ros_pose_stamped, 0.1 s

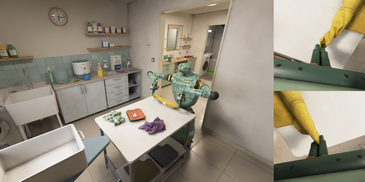R 490 -223 893, 21 0 -98, 98 2 21, 3. L 480 206 894, 21 1 -98, -98 -3 -22, 3. Base. Camera 1607 932 1637, -54 -74 -40, -80 60 -2
right_pose: {position: {x: 0.4904, y: -0.2226, z: 0.8934}, orientation: {x: 0.695, y: 0.711, z: 0.074, w: 0.077}}
right_gripper: {position: 0.0027}
left_pose: {position: {x: 0.4797, y: 0.2059, z: 0.8938}, orientation: {x: -0.714, y: 0.691, z: -0.073, w: 0.080}}
left_gripper: {position: 0.0026}
base: {forward: 0.0000, left: 0.0000, turn_left: 0.000}

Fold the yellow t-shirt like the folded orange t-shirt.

right_pose: {position: {x: 0.5263, y: -0.2210, z: 0.8837}, orientation: {x: 0.694, y: 0.709, z: 0.087, w: 0.091}}
right_gripper: {position: 0.0010}
left_pose: {position: {x: 0.5143, y: 0.2071, z: 0.8841}, orientation: {x: -0.713, y: 0.690, z: -0.086, w: 0.093}}
left_gripper: {position: 0.0019}
